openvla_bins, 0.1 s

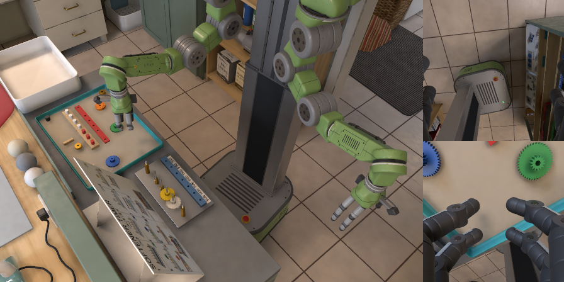R -313 -66 1389, -2 64 77, -12 -76 63, 26, tips 18 -21 146, 18 21 146, -18 21 147, -18 -21 146. L 442 213 1146, -2 63 78, -86 38 -34, 126, tips 18 74 147, 18 -74 147, -18 -74 147, -18 74 147. Base. Camera 1135, 2 -63 -77

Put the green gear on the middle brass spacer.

120 123 142 128 128 128 53 128 128 128 128 128 128 128 128 128 128 128 128 128 128 128 128 128 128 255 128 128 128 128 128 128 128 128 128 128 128 128 128 128 128
